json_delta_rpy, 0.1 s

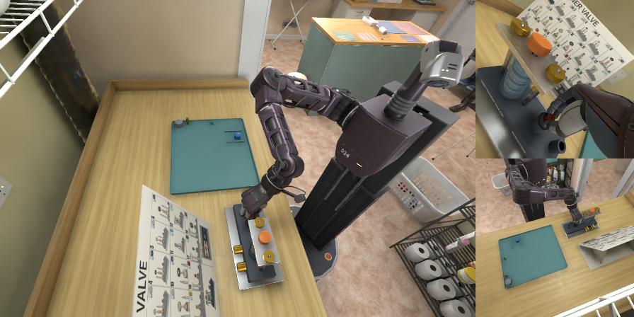R 532 -24 94, 0 0 -100, 100 -6 1, 10, tips 13 27 105, 20 50 105, 5 50 106, -8 36 48, -18 35 44. Base. Camera 784 187 723, -41 -51 -76, -84 54 9

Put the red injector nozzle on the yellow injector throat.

{"arm": {"grip": 0.20, "thumb": {"thumb_x": 0.0, "thumb_y": -2.3, "thumb_z": 0.1}, "index": {"index_x": 0.2, "index_y": 2.3, "index_z": 0.2}, "middle": {"middle_x": 0.0, "middle_y": 2.4, "middle_z": 0.1}}}
